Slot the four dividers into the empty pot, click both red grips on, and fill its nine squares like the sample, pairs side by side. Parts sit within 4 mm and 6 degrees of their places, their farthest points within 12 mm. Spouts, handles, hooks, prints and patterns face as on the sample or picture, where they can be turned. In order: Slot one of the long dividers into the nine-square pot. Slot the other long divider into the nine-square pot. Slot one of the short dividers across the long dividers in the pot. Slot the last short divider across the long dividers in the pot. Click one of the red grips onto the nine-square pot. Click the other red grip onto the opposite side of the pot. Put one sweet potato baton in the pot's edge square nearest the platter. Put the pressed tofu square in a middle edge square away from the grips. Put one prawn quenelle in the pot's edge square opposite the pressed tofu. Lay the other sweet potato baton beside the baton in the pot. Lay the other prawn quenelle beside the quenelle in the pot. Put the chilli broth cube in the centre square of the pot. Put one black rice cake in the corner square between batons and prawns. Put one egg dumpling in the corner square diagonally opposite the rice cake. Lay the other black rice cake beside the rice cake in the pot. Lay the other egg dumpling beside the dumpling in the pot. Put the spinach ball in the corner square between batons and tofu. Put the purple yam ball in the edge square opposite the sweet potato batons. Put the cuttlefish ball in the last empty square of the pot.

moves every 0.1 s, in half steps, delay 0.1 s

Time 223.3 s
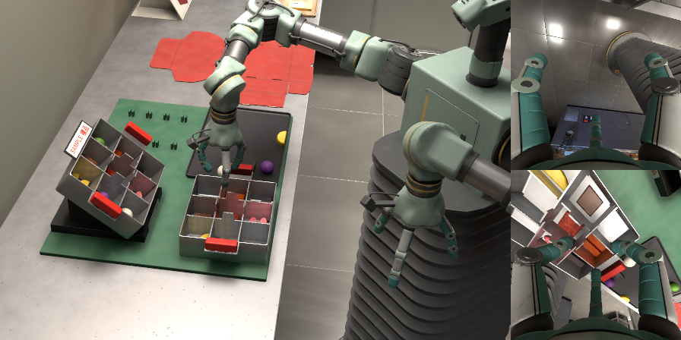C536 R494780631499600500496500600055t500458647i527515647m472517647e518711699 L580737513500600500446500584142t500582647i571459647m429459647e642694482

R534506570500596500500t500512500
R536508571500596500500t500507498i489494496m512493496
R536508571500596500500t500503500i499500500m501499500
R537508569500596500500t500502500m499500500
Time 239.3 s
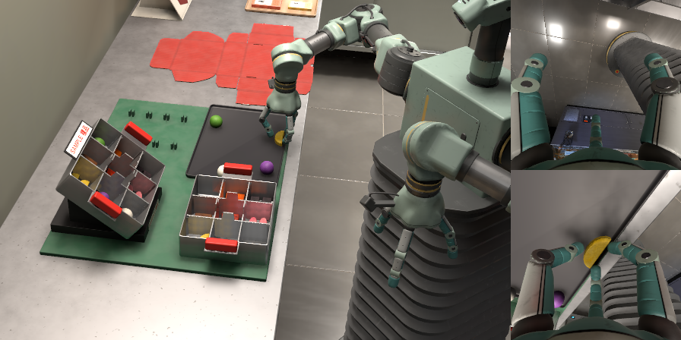C536 R532805710500600500599500485041t500471647i525514647m475514647e589736749 L580737513500600500446500584142t500582647i571459647m429459647e641694482

R481500502
R485504503
hold
hold
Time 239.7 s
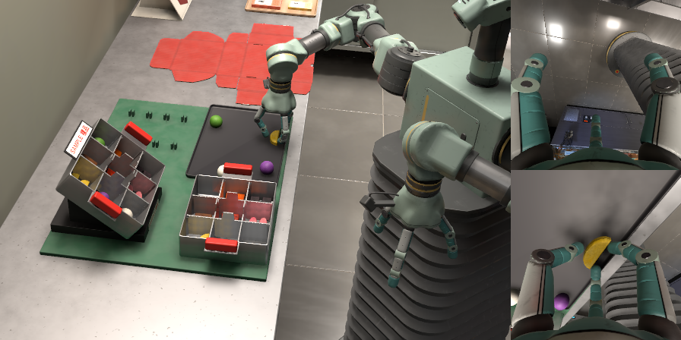C536 R529806710500600500599500485041t500471647i525514647m475514647e587736749 L580737513500600500446500584142t500582647i571459647m429459647e641694482

hold
hold
Rt500505500i496498500m504498500
Rt500506500i495498500
Rt500506500i495498500m504497500
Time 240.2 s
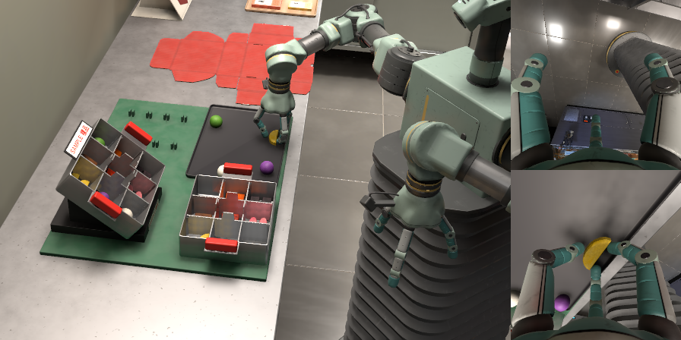C536 R529806710500600500599500485036t500474647i523513647m477513647e587736749 L580737513500600500446500584142t500582647i571459647m429459647e641694482

Rt500502499i498499499m502498499
Rt500503498i497497498m504497498
Rt500505498i495496498m506496498
Rm505497499
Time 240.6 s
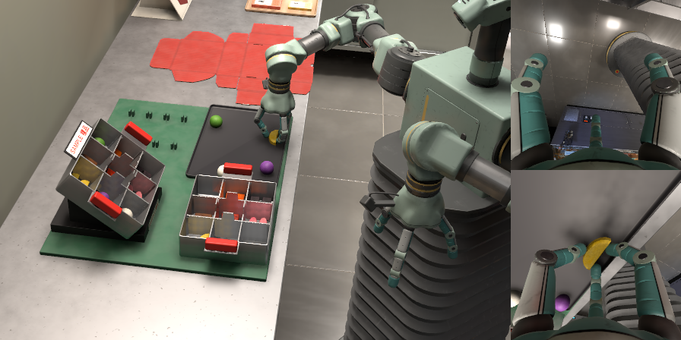C536 R529806710500600500599500485032t500475647i521513646m480512646e587736749 L580737513500600500446500584142t500582647i571459647m429459647e641694482

Ri497497499m503497499
hold
hold
R502494498
R502484498
